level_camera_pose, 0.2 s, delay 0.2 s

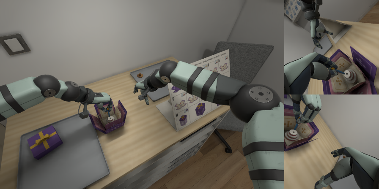R -3 489 456, 0 100 0, -59 0 81, 81, tips 13 -11 103, 20 89 104, 5 89 105, -8 34 55. L -163 500 385, 3 100 2, -79 4 -62, 0, tips 12 -34 104, 20 -47 105, 6 -42 105, -8 -34 54. Base. Camera 613, 0 72 69, 100 0 0
R499622364500600500441500581081t500500500i500500500m500500500r500500500 L459625346503600502421504438000t500500500i500500500m500500500r500500500 B500500500

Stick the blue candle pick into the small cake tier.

L460628346503600503421504438000t500498500i500502500m500500501
